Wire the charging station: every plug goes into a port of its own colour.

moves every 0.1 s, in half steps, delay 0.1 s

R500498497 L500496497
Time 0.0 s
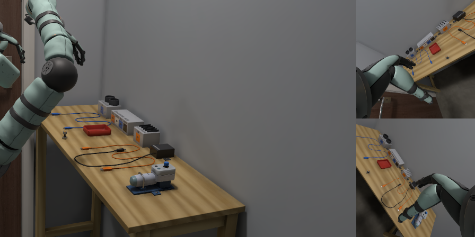C516 R417570622500600500572500570081t513490603i518589604m503590605e429565549 L351584681500600500428500430081t513510603i518411604m503410605e283588689

Lm500501500
Li498500500m500516499
Li497500500m500537488
Li496500500m501547468
Li497500500m502535463
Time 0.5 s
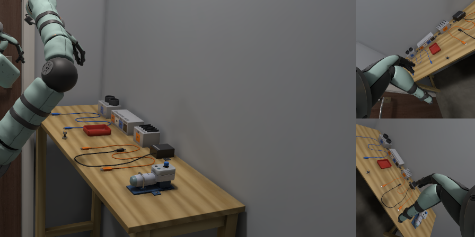C516 R417570622500600500572500570081t513490603i518589604m503590605e429565549 L351584681500600500428500430073t513510603i516411604m503439599e283588689

Lm501515473
Li499500500
Lm500501494
hold
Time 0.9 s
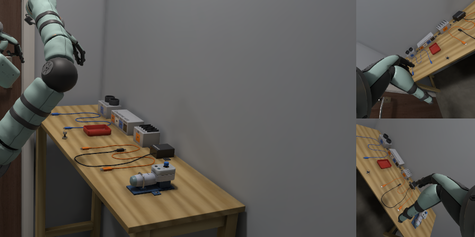C516 R417570622500600500572500570081t513490603i518589604m503590605e429565549 L351584681500600500428500430061t513511603i513411604m505463566e283588689

B503502497
B511509490
B523517482
B533523473
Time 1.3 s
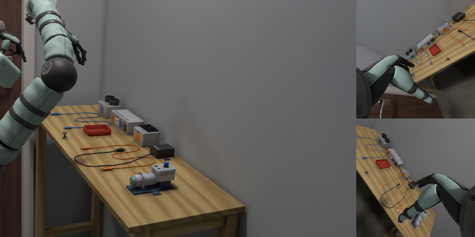C516 R418569622500600501573500568081t513490603i518589604m503590605e429565550 L354583683500600500427500432061t513511603i513411604m505464563e285588692

B541529466
B546533462
B548534461
B548533461
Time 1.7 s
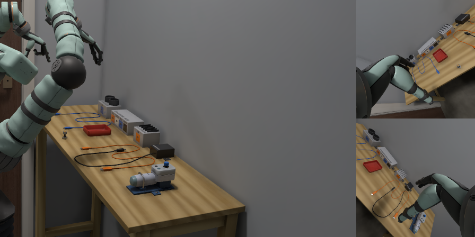C516 R430570636500600500580501560081t513490603i518589604m503590605e432565560 L372584703500600500420500440061t513511603i513411604m505464563e303588715

B545531463
B538527468
B529521475
B519514484
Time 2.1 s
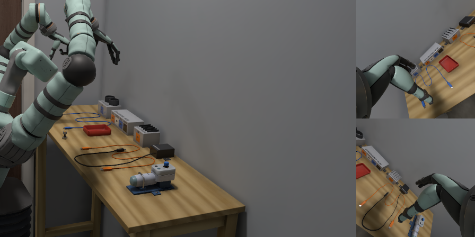C516 R442570646500600499586501551081t513490603i518589604m503590605e436565570 L392585719500600499414499449061t513511603i513411604m505464563e325588739

B509506493
hold
hold
hold
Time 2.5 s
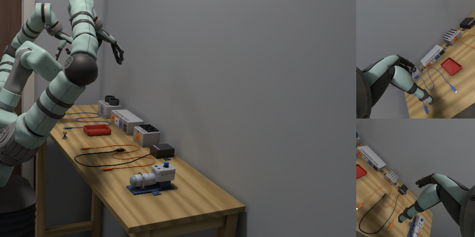C516 R444569646500600500587500549081t513490603i518589604m503590605e437565572 L395584720500600500413500451061t513511603i513411604m505464563e332588745

hold
R500498503 L500498503
R495484496e495488496 L495484496e494486495
R490466490501500498500e484466488 L490464490501500498500e478462489
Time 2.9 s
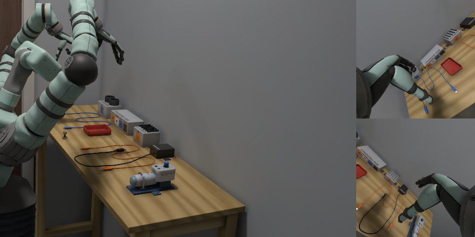C516 R444569647500600500587501549081t513490603i518589604m503590605e437565573 L396584721500600499413499451061t513511603i513411604m505464563e332588745

R487450488502500497500e476448485 L488448489502500497500e473446486
R491444491e475442490 L491444491e482444487
R500448497e479446495 L498450496e488446489
R506460502e486452495 L504458501e489452492
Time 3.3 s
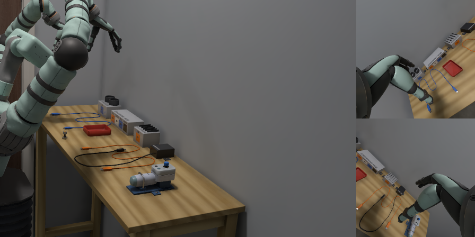C516 R442559645501600501587499549081t513490603i518589604m503590605e431554570 L393574719501600501413501451061t513511603i513411604m505464563e326577742

R506466502e491456496 L506464502e489456495
R504466501e491454496 L504464501e489456495
R504472501500500500500e494458495 L503472500499500502500e486458495
R504488501499500502500e501472498 L503488500e491474499
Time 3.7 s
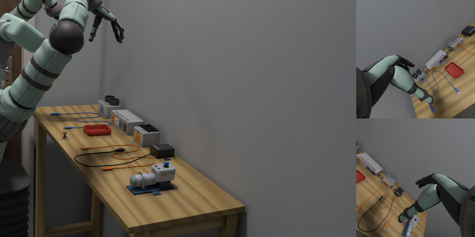C516 R444550646501600500587499549081t513490603i518589604m503590605e428543568 L395565720501600500413501451061t513511603i513411604m505464563e323566740

R504500501 L502500501
hold
L503496500
hold
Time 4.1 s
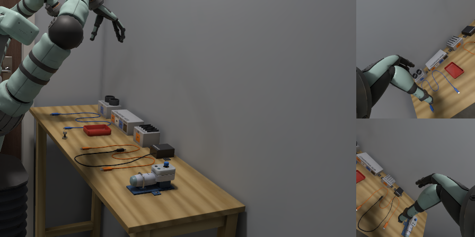C516 R445551647500600499587500549081t513490603i518589604m503590605e428540568 L396565721500600500413500451061t513511603i513411604m505464563e322563740

Lt500499500i500501500
L499496502501496496500t500494501i500506501
L508498516503490490500t500491499i500511497
L521502535507482480500t500488494i500515489
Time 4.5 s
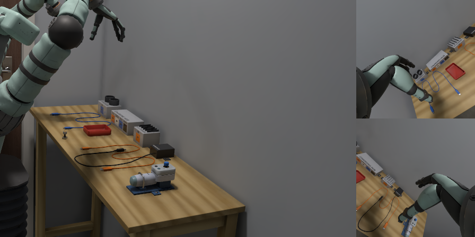C516 R444550646500600500587500549081t513490603i518589604m503590605e428539568 L396565721501600500414501449057t513509604i513414604m505464563e322563740

L533504553511474471500t500487488i500513487
L540502571514468461500t500489488i500510490
L544498579518468451500t500489492i500503496
L542490575525474449500t500496496i500503499
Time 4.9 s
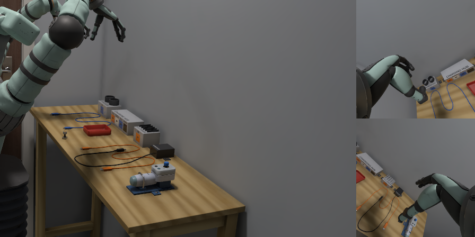C516 R444550646500600500587500549081t513490603i518589604m503590605e428539568 L405566736526596511430526433030t513491593i513433592m505464563e320568742

L540482568530482448500t500497499i500503500
L539478552533494450500i500501500
L539474535537506453500t500491499i501508498m500500498
L539474511542518459500t500498500i500501500m500500499
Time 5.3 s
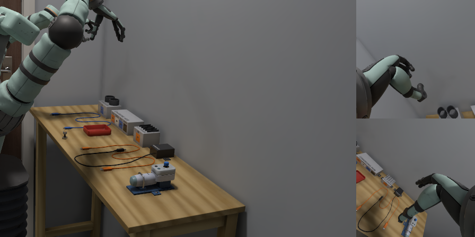C516 R444550646500600500587500549081t513490603i518589604m503590605e428539568 L416562751557575534454563438025t513487591i513435591m505464563e316574745

L541476488547530465500t501494498i501507498m500500499
L543486464552542476500t500502500i499497501m500500501
L543498444554552487500
L538514426555558495500
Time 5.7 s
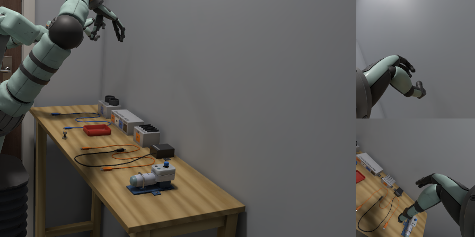C516 R444550646500600500587500549081t513490603i518589604m503590605e428539568 L426558747580546538460589477019t513482590i514439591m505464562e313578746

L535530414556562504500i500499500
L527544408555566510500
L518556407554568514500
L507566409553568516500
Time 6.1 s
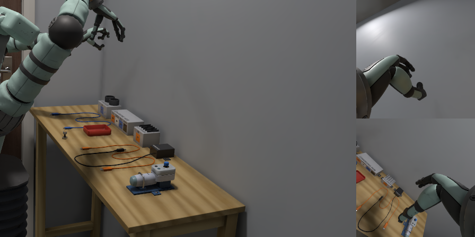C516 R444550646500600500587500549081t513490603i518589604m503590605e428539568 L433566728591539514459584534022t513484590i514436591m505464563e313581747

L498574410552568517500
L486580416549570518500
L477582419546574518500e552514510
L467582427542576518500
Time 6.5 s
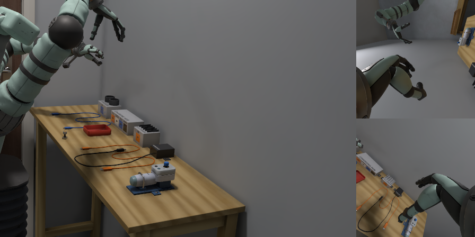C516 R444550646500600500587500549081t513490603i518589604m503590605e428539568 L432584709585550484481558579022t513484590i514436591m505464563e319582748

L460580432539578518500
L454578437537580517500
L451574442534582517500
L451570448532582521500
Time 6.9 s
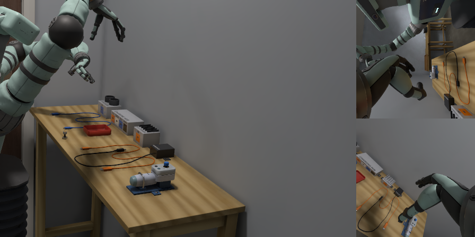C516 R444550646500600500587500549081t513490603i518589604m503590605e428539568 L422603694560568458527532591022t513484590i514436591m505464563e332586750

L452568453531582522500e600502481
L456568456536580526500e603492470
L462566460542576528500
L471560469548570525500
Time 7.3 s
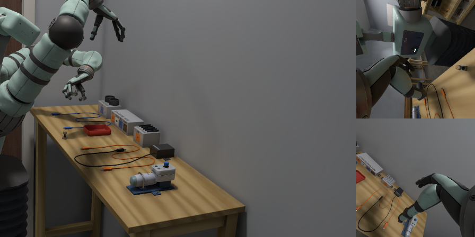C516 R444550646500600500587500549081t513490603i518589604m503590605e428540568 L412618685523584451568522570022t513484590i514436591m505464563e352586746

L477558474556564521500
L487554481564558517500
R497498498 L495548489571552511500
L502540497573546505500
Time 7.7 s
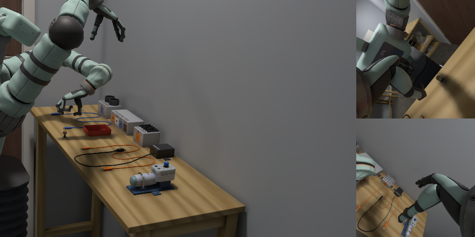C516 R444550646500600500587500549081t513490603i518589604m503590605e428540568 L406633681490599495594511533022t513484590i514436591m505464563e374581732

L508536503569540500500
L508530506555532495500
L507526507541524495500
L504520505524514495500
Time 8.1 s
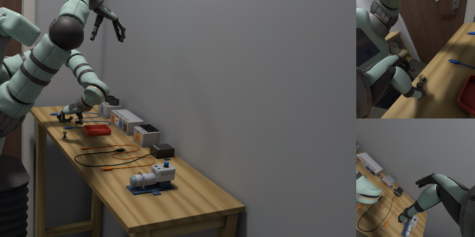C516 R445550646500600500587500549081t513490603i518589604m503590605e428540568 L408641684495590543600502508022t513484590i514436591m505464563e388574713

L500514503510504497500
L497508500
L498502499
L498500499
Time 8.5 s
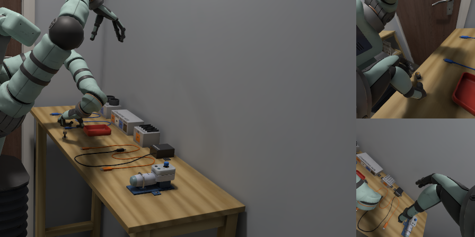C516 R444550646500600500587500549081t513490603i518589604m503590605e428540568 L409645685498586550600500505022t513484590i514436591m505464563e391575709

L496500499500502500500
L496498499
hold
hold
hold
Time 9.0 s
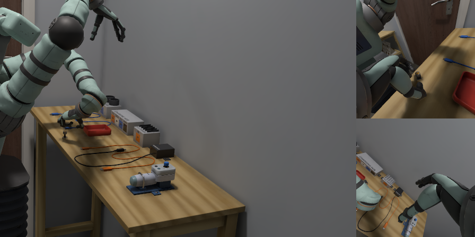C516 R444550646500600500587500549081t513490603i518589604m503590605e428540568 L409645685498586550600500504022t513484590i514436591m505464563e391575708

hold
L497496500
L496494499
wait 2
L487504501500506500500
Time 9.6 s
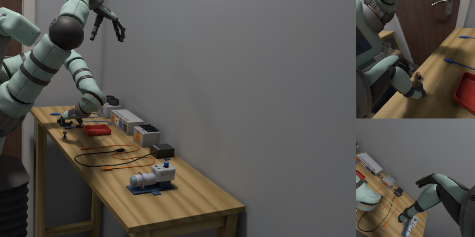C516 R444550646500600500587500549081t513490603i518589604m503590605e428540568 L409644684498586550600500504022t513484590i514436591m505464563e391575709

L473510503500514500500
L462516505498520499500
L455522504498524499500
L463532503500520500500
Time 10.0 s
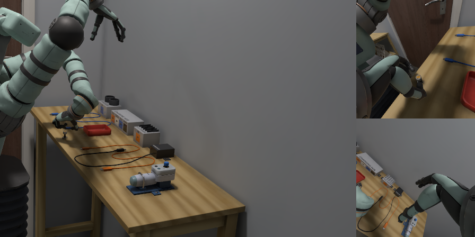C516 R445550646500600500587500549081t513490603i518589604m503590605e428540568 L404647685503587550600500494022t513484590i514436591m505464563e390576711

L476540502500512500500
L487542501500506500500
L496538499
L498528499
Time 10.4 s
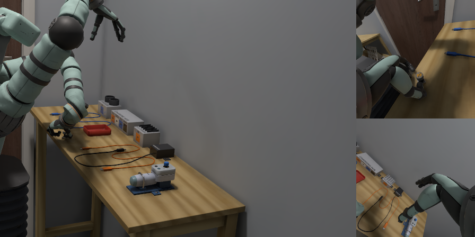C516 R444550646500600500587500549081t513490603i518589604m503590605e428540568 L399656685509586549599499483021t516484589i514436591m505464563e391581712

L499526504t496502502
L499524509t493503503
L499522512t491504503
Lt490504503
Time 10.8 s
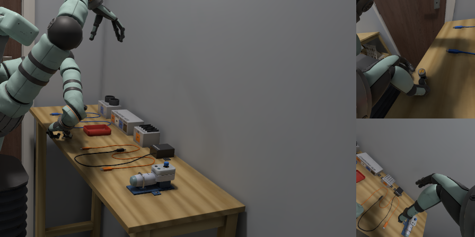C516 R444550645500600500587500549081t513490603i518589604m503590605e428540568 L399657684511586550598498483020t522483588i514437591m505464563e392583712

Lt488505504
Lt486506504
Lt484507504
Lt483507504
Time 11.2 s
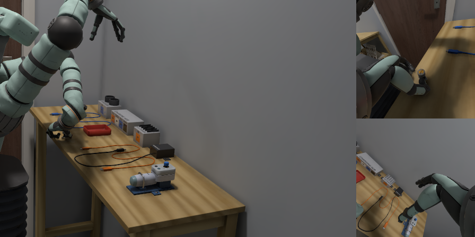C516 R444550646500600500587500549081t513490603i518589604m503590605e428540568 L399657684511586550599497483019t523482589i514437591m505464563e392582712

Lt482505503i500501500
L500514510t489499502i500505500
L500502510t491499502
L500500507i501505500
Lt495498502i501505501
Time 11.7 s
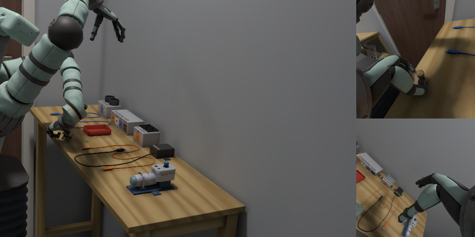C516 R445551646500600500587500549081t513490603i518589604m503590605e428540568 L399657685511586549599498483017t519481589i514440591m505464563e391582712

Lt496498502
Lt496498502i500505500
Lt496498502i500506500
Lt497498502
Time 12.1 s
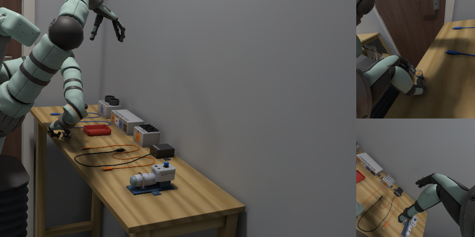C516 R444550646500600500587500549081t513490603i518589604m503590605e428540568 L399657685510587549599499483011t518478589i515445592m505464563e391582712

Lt497497502i501505500
Lt497497502i501506500
Lt497498502i501506500
Lt497498501i501506499
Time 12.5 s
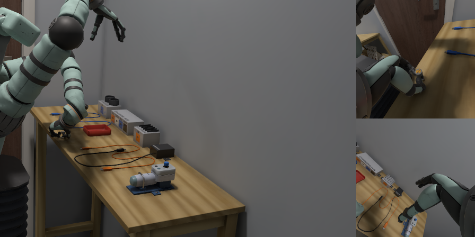C516 R444550646500600500587500549081t513490603i518589604m503590605e428540568 L399656685510587549599499483004t518474589i515452592m505464562e391581712

Lt497502501i500502498
Lt497498500i500504497m500500499
Lm500500498
L497502500t499499500i501502499m500500499
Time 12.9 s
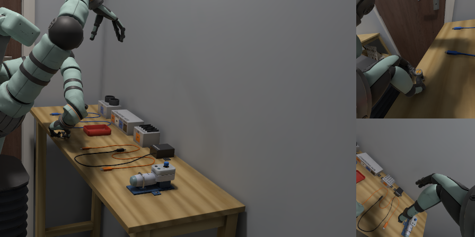C516 R444550646500600500587500549081t513490603i518589604m503590605e428540568 L399657685509587549599499483003t518474589i515453592m505464562e391581712

L497500500t500501500i500500501m500500501
L497494500500500500500t500502500i500499500
L497486500t500503501i500498501
L501478496t499504501i500495500
